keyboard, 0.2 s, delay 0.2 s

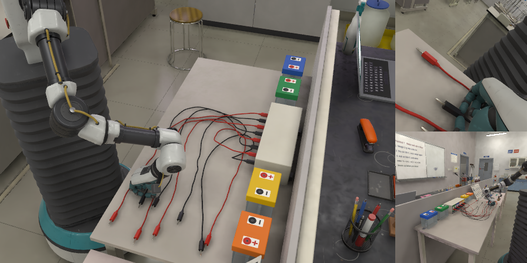R -175 1022 801, 0 100 0, -96 0 27, 0, tips 17 35 107, 19 54 108, 6 44 74, -10 40 66, -22 39 60. Base. Camera 1019, 0 67 74, 100 0 0

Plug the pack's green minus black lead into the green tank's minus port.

> middle 0 0 -2 ring 0 0 -2 little 0 0 -2
